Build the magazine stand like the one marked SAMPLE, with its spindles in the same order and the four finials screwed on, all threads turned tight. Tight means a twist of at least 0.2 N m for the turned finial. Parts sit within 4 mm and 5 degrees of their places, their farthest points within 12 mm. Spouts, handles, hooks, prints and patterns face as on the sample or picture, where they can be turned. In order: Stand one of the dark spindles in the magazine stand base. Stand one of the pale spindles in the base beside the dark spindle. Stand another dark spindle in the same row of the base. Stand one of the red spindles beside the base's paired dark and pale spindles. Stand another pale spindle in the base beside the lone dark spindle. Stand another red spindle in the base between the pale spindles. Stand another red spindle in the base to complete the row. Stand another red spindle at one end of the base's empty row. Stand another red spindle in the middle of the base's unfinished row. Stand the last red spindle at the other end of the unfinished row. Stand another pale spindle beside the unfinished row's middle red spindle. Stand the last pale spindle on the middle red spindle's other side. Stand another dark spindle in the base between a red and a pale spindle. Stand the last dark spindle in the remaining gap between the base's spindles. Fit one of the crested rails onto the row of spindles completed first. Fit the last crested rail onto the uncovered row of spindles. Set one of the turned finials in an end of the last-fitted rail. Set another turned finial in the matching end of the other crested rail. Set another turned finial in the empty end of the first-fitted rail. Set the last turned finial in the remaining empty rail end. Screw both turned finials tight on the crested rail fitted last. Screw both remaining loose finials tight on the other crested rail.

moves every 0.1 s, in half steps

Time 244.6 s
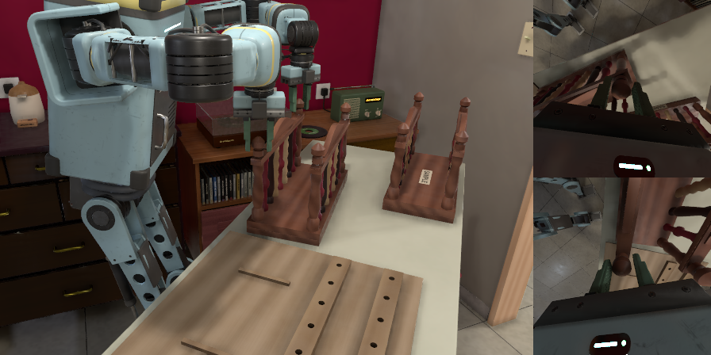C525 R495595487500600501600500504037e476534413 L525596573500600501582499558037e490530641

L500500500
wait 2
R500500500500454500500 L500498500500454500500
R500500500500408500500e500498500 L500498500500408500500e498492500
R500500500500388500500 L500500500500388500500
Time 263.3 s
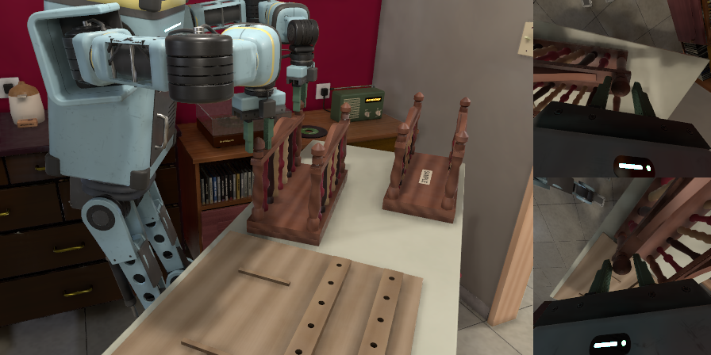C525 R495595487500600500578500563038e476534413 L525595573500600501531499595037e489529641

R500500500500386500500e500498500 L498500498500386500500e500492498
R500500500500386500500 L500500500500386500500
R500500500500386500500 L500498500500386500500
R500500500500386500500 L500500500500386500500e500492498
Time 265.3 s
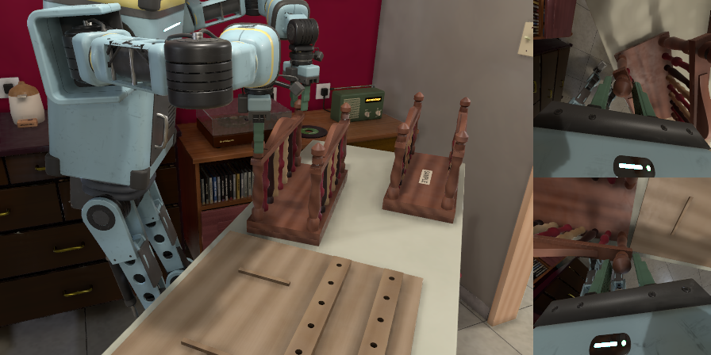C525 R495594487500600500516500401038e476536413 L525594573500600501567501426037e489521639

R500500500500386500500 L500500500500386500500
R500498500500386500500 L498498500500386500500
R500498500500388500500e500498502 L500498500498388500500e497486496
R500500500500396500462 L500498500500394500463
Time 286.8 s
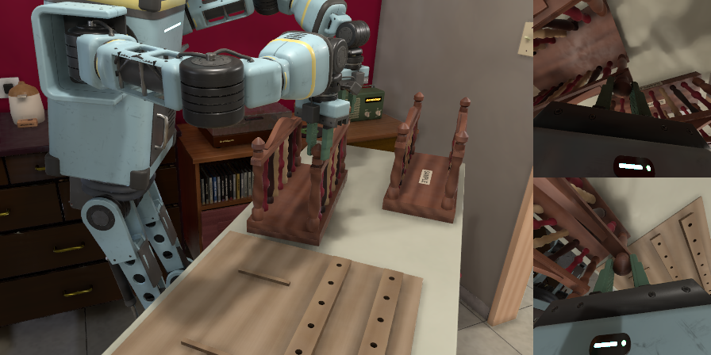C525 R528594476500600501570500428028e480544417 L557594561500600501582500557028e499516606

hold
R500500498498548500500 L502500502500548500500
R500500498498594500500e500494500 L502500502500594500500e502512510
R500502498500614500500 L502500502500614500500
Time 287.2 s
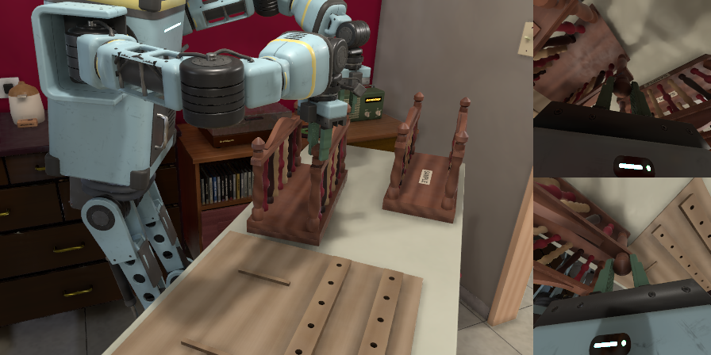C525 R528594476500600500543500410028e480543417 L557594561500600501596500528028e499518607

R500502498500614500500 L502500502500616500500
R500502500500614500500 L502500502500616500500e502514510
R500502500500614500500 L502502502500616500500
R500502500500614500500 L502502502500616500500
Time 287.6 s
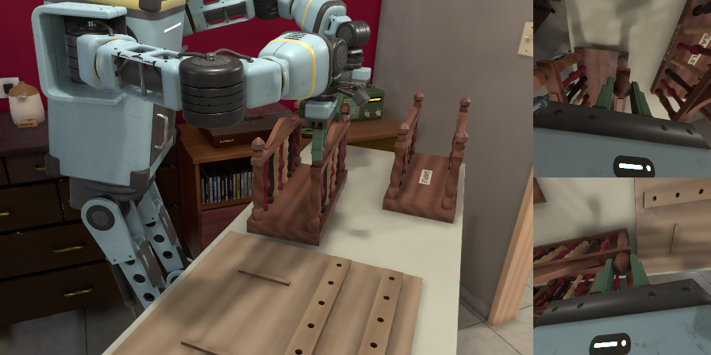C525 R528594476500600500471501404028e480544417 L557594561500600501590501457028e500521609

R500502500500614500500 L502502502500614500500e501512506
R500502502500614500500 L502502502500614500500
R500502502500614500500e500496502 L502502502500614500500
R500502502500614500500 L502502502500614500500
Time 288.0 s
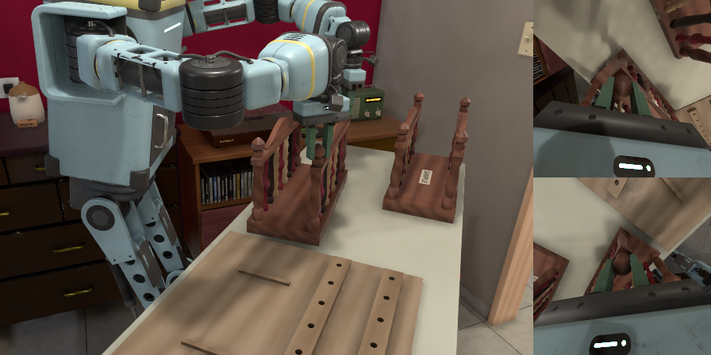C525 R528594476501600500406501467028e480544417 L557594561500600501517501401028e500524611

R500504502500614502500 L502502502500614500500e501508504
R500504502500614500500 L502502502500614500500
R502504502500614500500 L502502502502614500500
R502504502500612500500 L502502502500614498500e501510506
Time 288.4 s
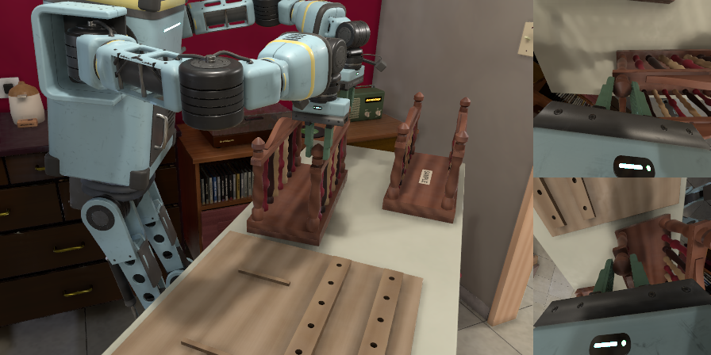C525 R528594476500600500412500548028e480545417 L557594561500600501438501421028e500526612

R502504502500614500500 L502502502500612500500
R502504502500614500500 L502502502502614500500
R502504502500614500500e500500500 L502502502502614500500e501506504
R504504501500614500500 L502502502502614500500
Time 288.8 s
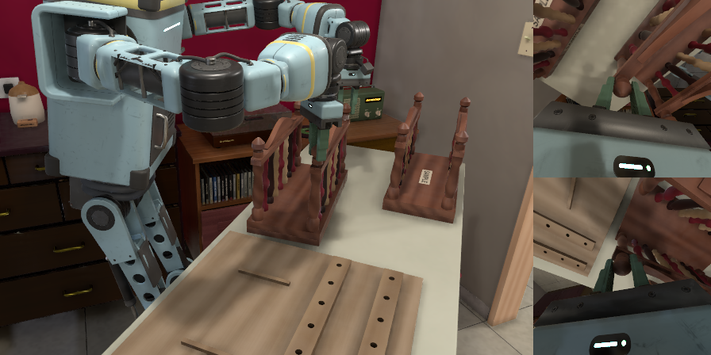C525 R528594476500600500477500597028e480545417 L557594561500600500400500493028e500529613

R504506501500614500500 L502502502502614498500
R504506501500614500500 L502502502500612498500e499506504
R504506499500614500500 L502504502500614500500
R504506499500614500500 L502504502502614500500
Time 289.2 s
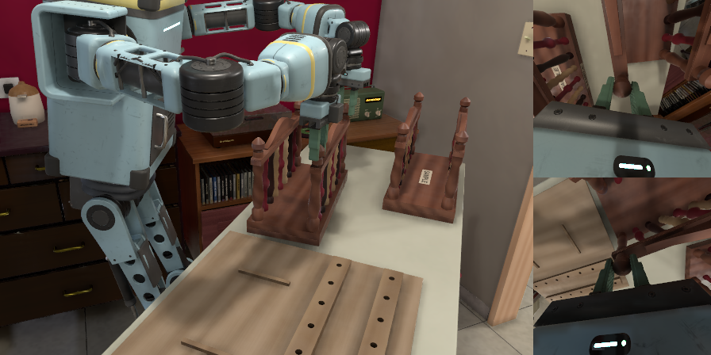C525 R528594476500600500557500582028e480545417 L557594561500600500428499570028e500530613

R504506499500614500500 L504504501502614498500e501504504
R504506499500614500500 L504504501500614500500
R504506499500614500500e500500498 L504504501500614500500
R502506498500614500500 L504504501500614500500
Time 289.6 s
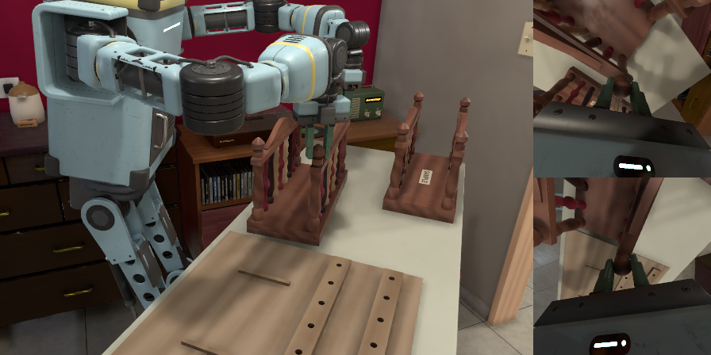C525 R528594476500600500597500523028e480546417 L557594561500600500493500600028e501532613

R502506498500606500510 L504504501502606500510e500502500
R502506498500568500509 L504504501500566498509
L502502498500526500500
hold
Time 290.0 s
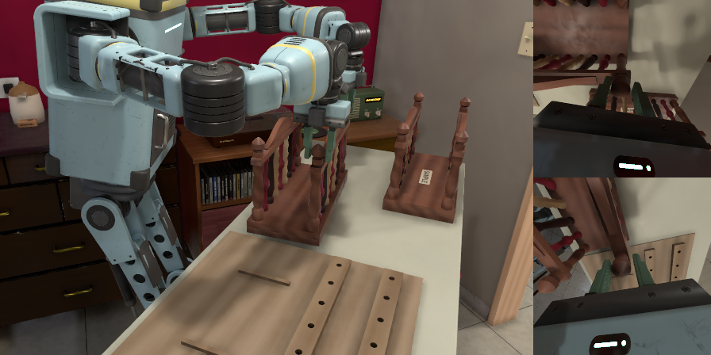C525 R528595476500600500593500462037e480547417 L558595561500600501552499585037e501533614

hold
hold
hold
hold
hold
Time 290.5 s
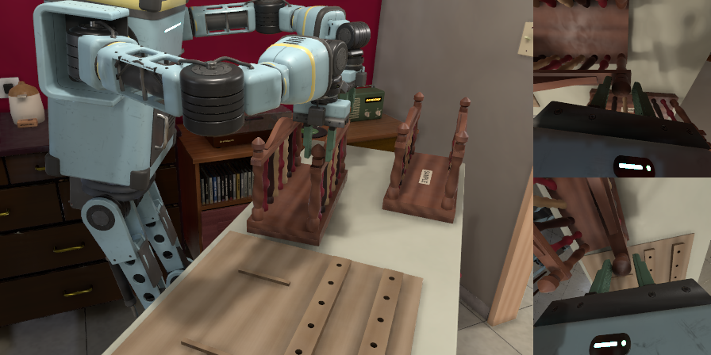C525 R528595476500600501593500463037e480547417 L557595561500600501552499585037e501532613

R500500500500454500500 L498500500500452500500
R500500500500408500500 L500500500500406500500
R500500500500388500500 L500500500498388500500e498492500
R500500500500386500500 L500500500498388500500
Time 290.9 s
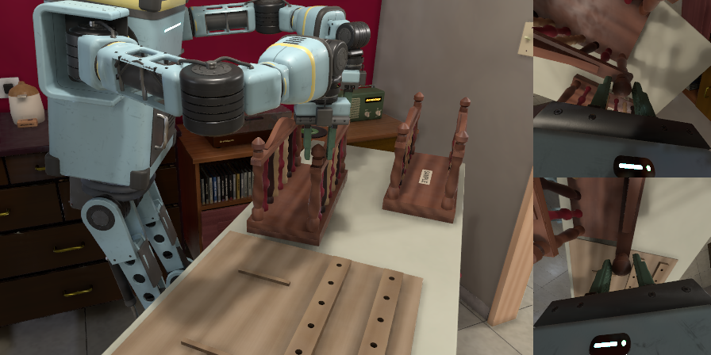C525 R528595476500600501600500505037e480546417 L557595561500600501511499599037e501532613

R500500500500386500500 L500498502500386498500
R500502500500386500500 L500502500500386500500e500492498
R500500500500386500500 L500500500500386500500
R500498500500386500500e500490500 L500500500500386500500e499488496
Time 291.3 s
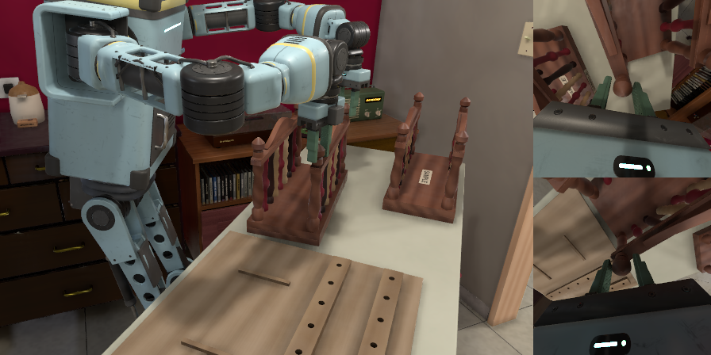C525 R528595476500600500555500584037e480546417 L557595561500600501426500567037e501530613

R500498500500386500500 L500500500500386500500
R500498502500386498500 L500498500498386500500
R500502500500388500500 L498500500498388500500e500492498
R500502500500388500500 L500500500500388500500
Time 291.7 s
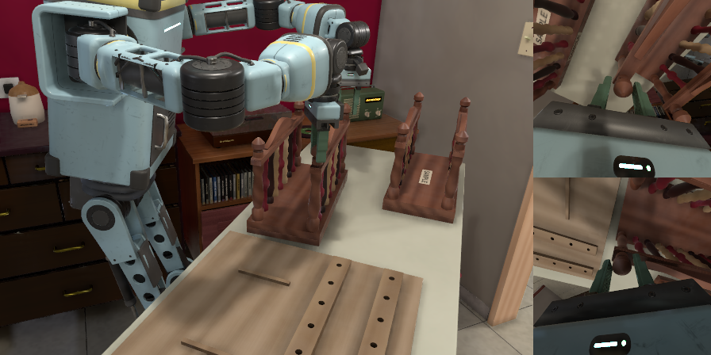C525 R528595476500600500474500597037e480545417 L557594562500600501400500490037e500529613

R500500500502386500500 L500500498500386500500e499486494
R500500500500386500500 L500502500498386500500
R500498500500386500500 L500498502498386500500
R500498500500386500500 L500498502500386500500e499488494
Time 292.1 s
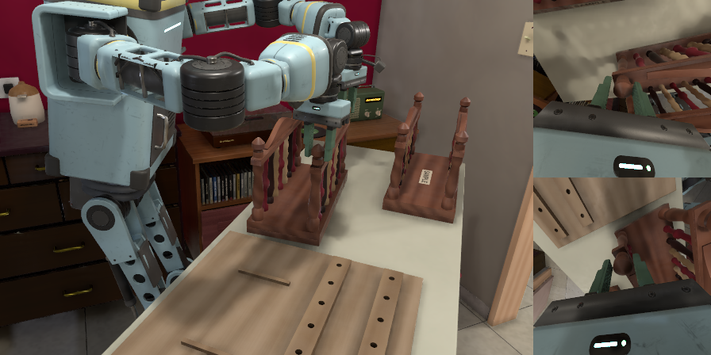C525 R528595476500600500416500555037e480545417 L557594561501600501432501426037e500527612

R500500500500386500500 L500500500500386500500
R500500500500388500500 L500500498500386500500e499486494
R500500500500388500500e500492500 L500500500500386500500
R500500500500386500500 L500500500498388500500
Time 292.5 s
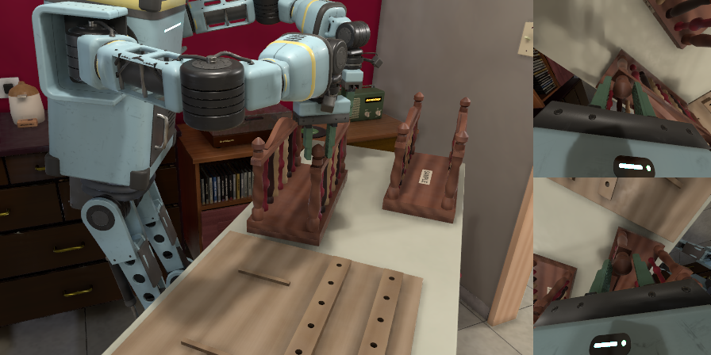C525 R528595476500600500406500465037e480544417 L557594561500600501520501402037e500524611

R502496500500386500500 L500496500498388498500
R500502500500386500500 L498502500500386500500e499488494
R500500500500386500500 L500500500500386500500
R500498498500386500500 L500498500500386500500e498484490
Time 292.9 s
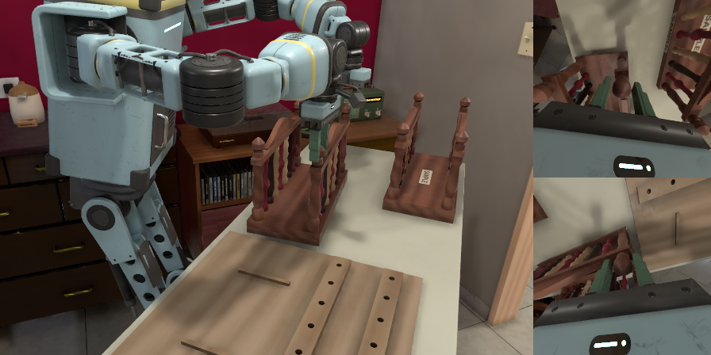C525 R528595476500600500455500411037e480544417 L557594561500600501581500441037e500521610

R500498500500388500500 L500500500498386500500
R500500500500386500500 L500500500498386500500e498482490
R500500500500386500500 L498502500500386500500
R500498500500394500463e500492500 L500498500500394500463
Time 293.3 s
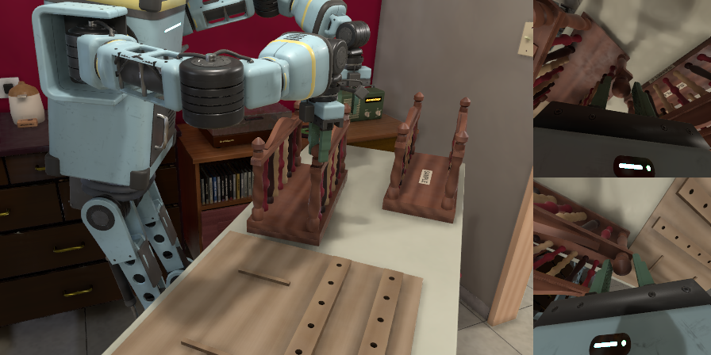C525 R528595476500600501536500407037e480544417 L557594561500600501598500520037e499518608

R500498500500434500500 L500498500500434500500
R500500500498476500500 L500500500500476500500
R500502500498496500500
hold
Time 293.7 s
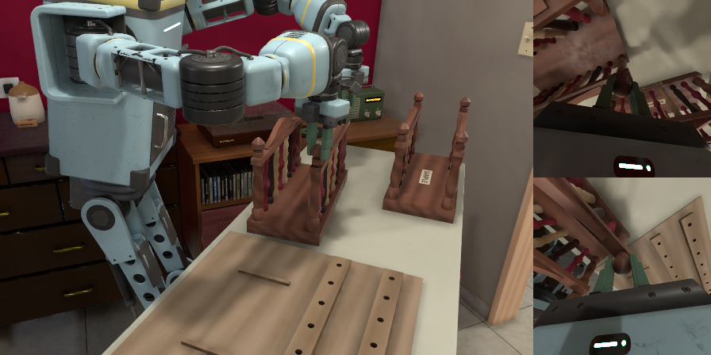C525 R528594476500600500570500428028e480543417 L557594561500600501582500557028e499517607

hold
R500502500500546500500 L502502502500548500500
R502502500500594500500 L502502502500594500500e502512508
R500502500500612500500 L502502502500612500500
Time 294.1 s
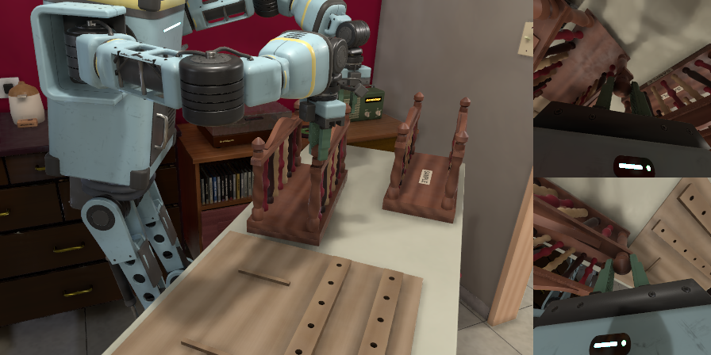C525 R528594476500600500533500406028e480543417 L557594561500600501598500517028e499518608

R500502500500614500500 L502502500500614500500
R500502500500614500500 L502502500500614500500e502514510
R500502500500614500500 L502502500500614500500
R500504500500614500500 L502502500500614498500
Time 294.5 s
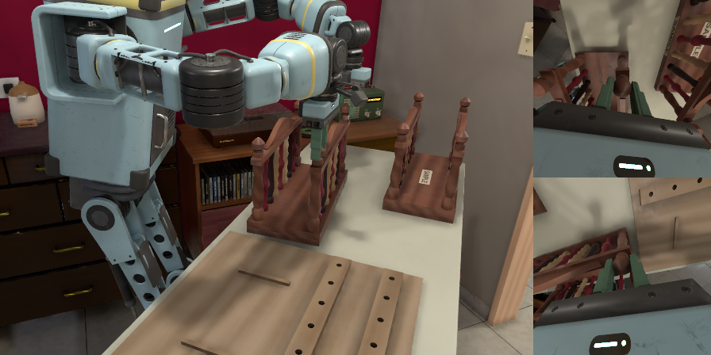C525 R528594476500600500452500412028e480544417 L557594561500600501579501438028e500521610

R500504500500614500500e500498502 L502502500500614500500e501510506
R500504500500614500500 L502502500500614500500
R500504502500614500500 L502502502500614498500
R500504502500612500500 L500502502500614500500e501512506
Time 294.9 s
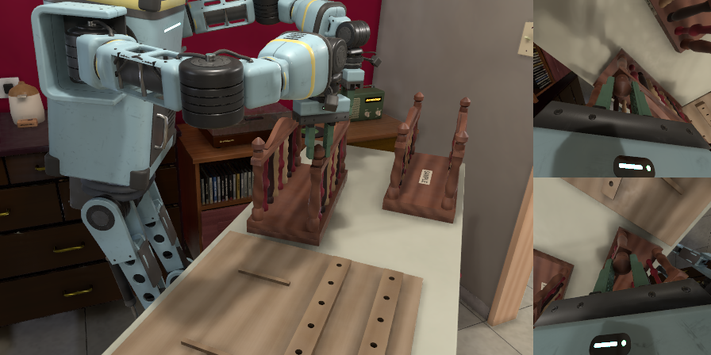C525 R528594476500600500403500477028e480544417 L557594561500600501507501400028e500524611

R500504502500612500500 L500502502502614500500
R500504502500614500500 L500502502502614500500
R502504502500614500500 L500502502500614500500e501510504
R502504502500614500500 L502504502502612500500
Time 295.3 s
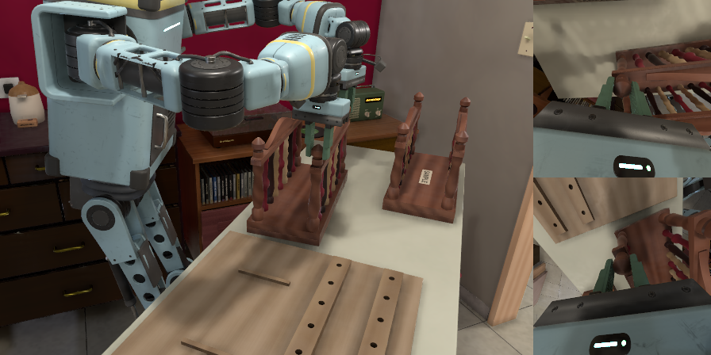C525 R528594476500600500418500557028e480545417 L557594561500600500430500428028e500527612

R502506502500614500500 L502504502502612500500
R502506502500614500500e502500500 L502504502500614500500e501508506
R502506502500614500500 L503504504502614500500
R502506502500614500500 L503504504502614498500
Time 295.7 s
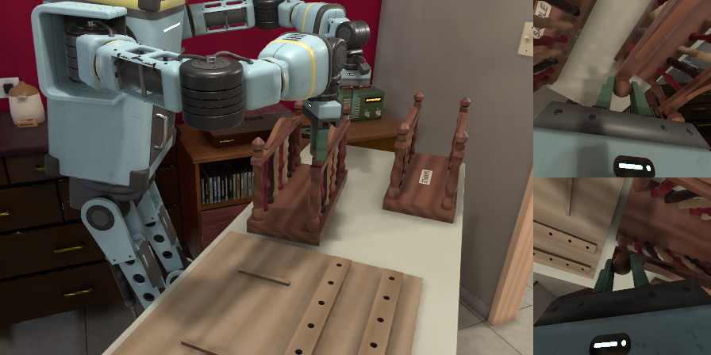C525 R528594476500600500488500599028e480545417 L557594561500600501400500504028e501529612

R502506502500612500500 L503504504500614500500e499506504
R502506502500612500500 L503504504502614500500
R504506499500614500500 L503504504502612498500
R504506499500614500500 L505504503500612498500e501508504
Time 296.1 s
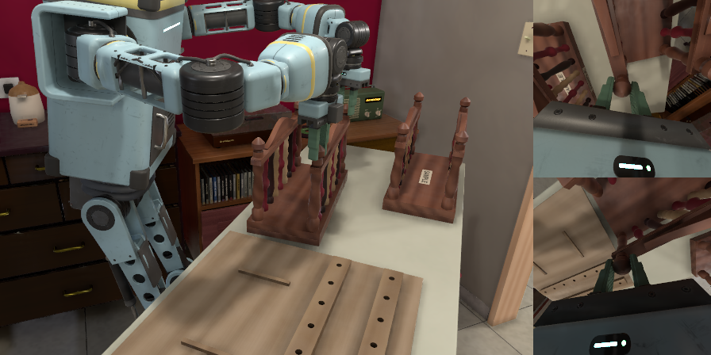C525 R528594476500600500565500576028e480546417 L557594561500600500436500577028e501531613

R502508500500614500500 L505504503502614500500
R502508500500614500500e500500498 L505504503502614498500
R502508500500614500500 L505504503500614498500
R502508500500614500500 L504504501502614500500e500504500
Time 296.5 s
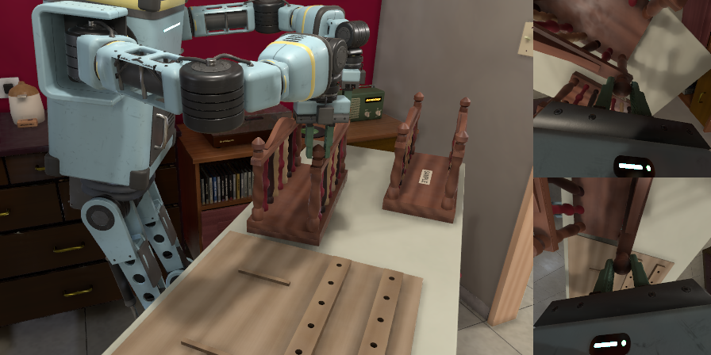C525 R528594476500600500600500502028e480546417 L557594561500600500514500599028e501532614

R502508500500606500510 L504506501502606500510
R502508500500568500509 L504504501500566500509
R502504500 L502504500500524500500
L500498500
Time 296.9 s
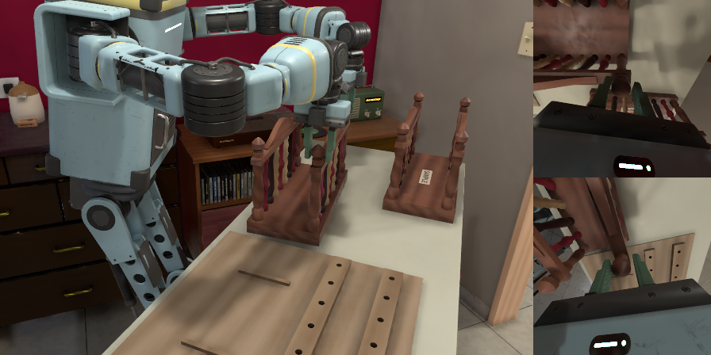C525 R528595476500600500593500462037e480547417 L558595561500600500552500586037e501533614

hold
hold
L500502500500500500500
hold
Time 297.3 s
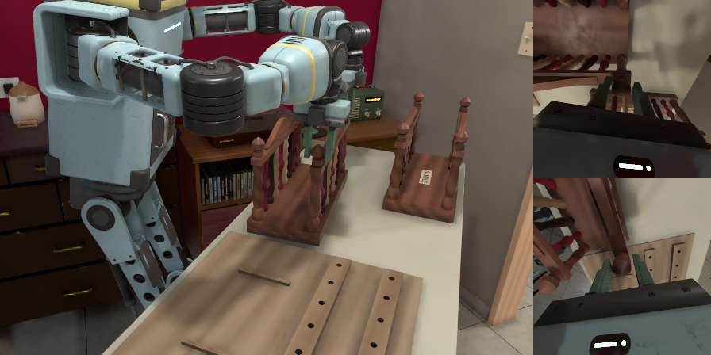C525 R528595476500600500593500463037e480547417 L557595561500600501552500586037e501533614

hold
R500500500500454500500 L500500500500454500500e500492498
R500500500500408500500 L500500500500408500500
R500500500500388500500 L500500498500388500500
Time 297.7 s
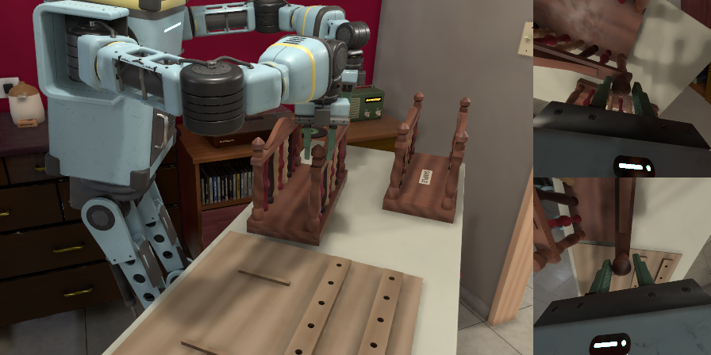C525 R528595476500600500600500505037e480546417 L557595561500600501511499599037e501532614

R500500500500386500500 L500500500500386500500e500492498
R500500500500386500500 L500500500500386500500
R500500500500386500500 L502498500498386500500
R500500500500386500500e500492500 L500500498498386500500e500492498
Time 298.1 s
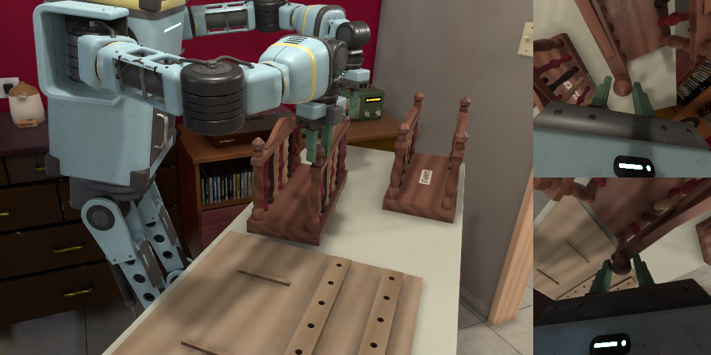C525 R528595476500600500563500578037e480546417 L557594561500600500434500575037e501531613

R500500500500386500500 L500502500500386500500
R500498500500388500500 L500500500500388500500
R500500500500388500500 L500500500500386500500e499490496
R500500500500386500500 L500500500500386500500
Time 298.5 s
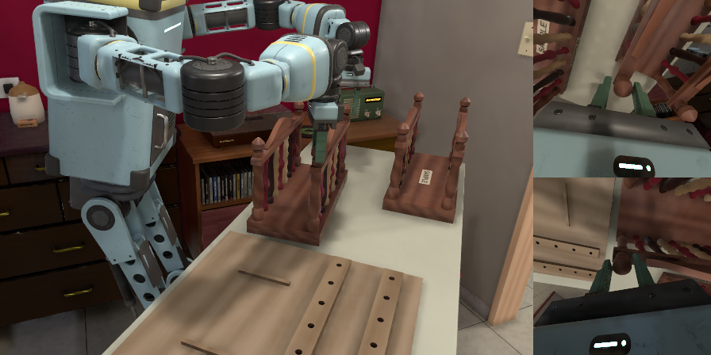C525 R528595476500600500485500599037e480545417 L557594561500600501400500501037e501529613

R500500500500386500500 L500498500500388500500e497488496
R500500500500386500500 L498502502498386500500
R500500500502386500500 L500500500498386500500e498488498
R500500500500386500500 L500500500500386500500
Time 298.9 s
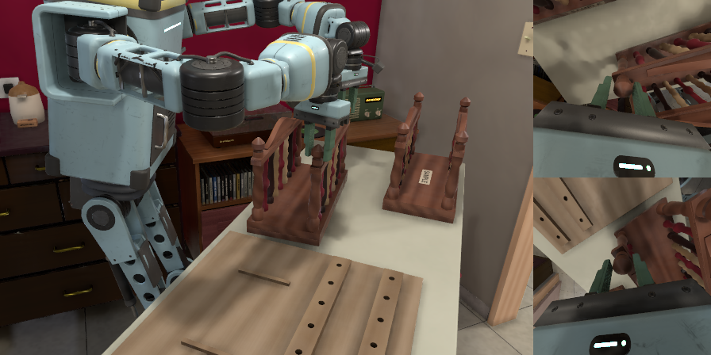C525 R528595476500600500416500555037e480545417 L557594561500600500433501426037e500527612

R500500500500386500500 L500498500500386500500
R500498500500386500500 L500500500500386500500e499488496
R500500500500388500500e500492500 L500502502500388500500
R500500500500388500500 L500500500500388500500
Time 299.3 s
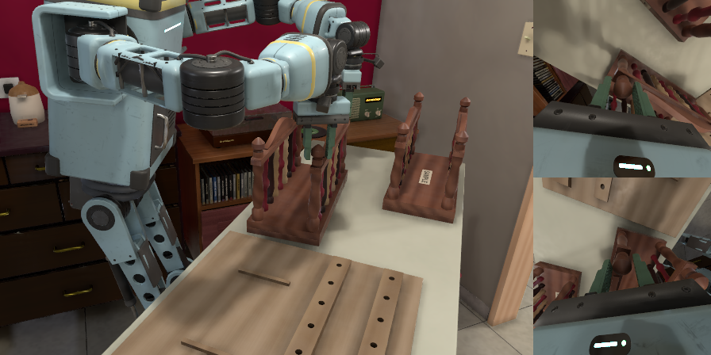C525 R528595476500600500403500474037e480544417 L557594562500600501510501400037e500524611

R502498500500386500500 L500498498498386500500
R500502500500386502500 L498502500498386500500e499488494
R500500500500386500500 L500500500500386500500
R500498500500386500500 L500496500500386500500
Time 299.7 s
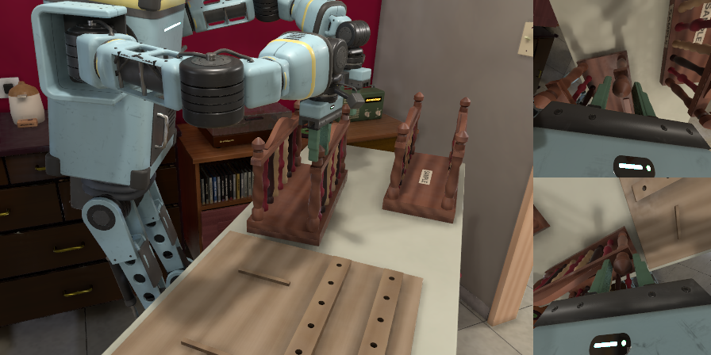C525 R528594476500600500455500411037e480544417 L557594561500600501581500441037e500522610

R500500500500386500500 L498502500500386500500e499486494
R500500500500388500500 L500500500500388500500
R500498500500386500500 L502498500500388500500
R500496500500386500500e500490500 L500498500500386500500e496482491
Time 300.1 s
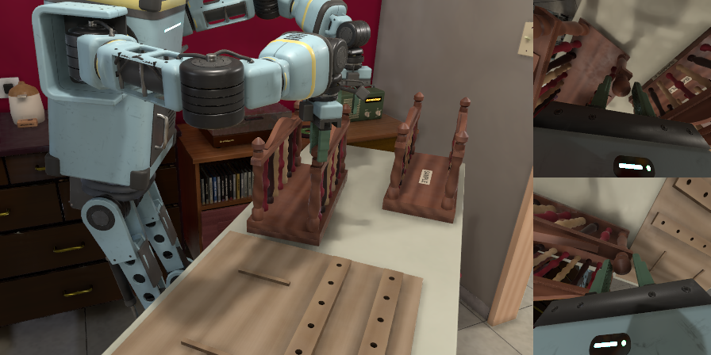C525 R528594476500600500526500403037e480544417 L557594561500600501600500509037e499520608

R500498500500394500463 L500500500500394498463
R500500500500434500500 L500500500500432498500
R500502500500476500500
L502502502500496500500
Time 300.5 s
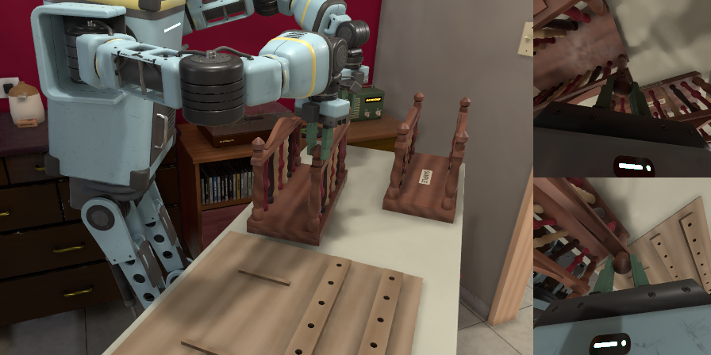C525 R528594476500600500570500428028e480543417 L557594561500600501582499557028e499517607

hold
hold
R500502500500546500500 L502502502500548500500
R500502500500592500500 L502502502500594500500e501512506
R500502500500612500500 L502502502500612500500
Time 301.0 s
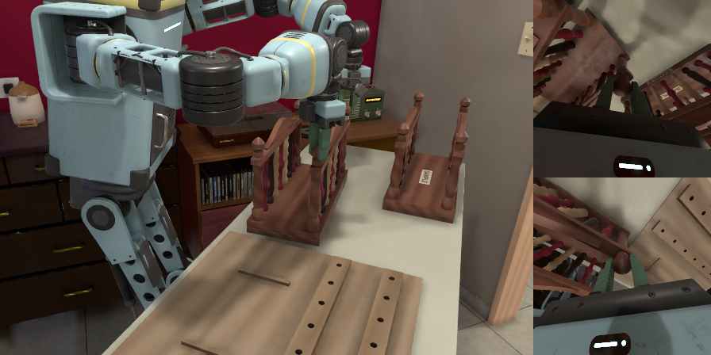C525 R528594476500600500533500406028e480543417 L557594561500600501598500518028e499518608

R500504500500614500500 L502502502500614500500
R500504500500614500500 L502502502502616500500e504514507
R500504500500614500500 L502502502502616500500
R500504500500614500500 L502502502500616500500
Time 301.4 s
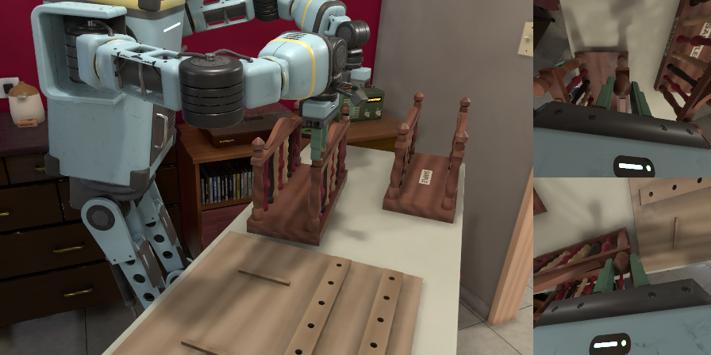C525 R528594476500600500461500408028e480544417 L557594561500600501585500447028e500521610

R500504500500614500500e500498500 L502502502500616500500e501512506
R500504500500612500500 L502502502502614500500
R500504502500614500500 L502502502502614500500
R500504502500614500500 L502502502500614500500e501512506
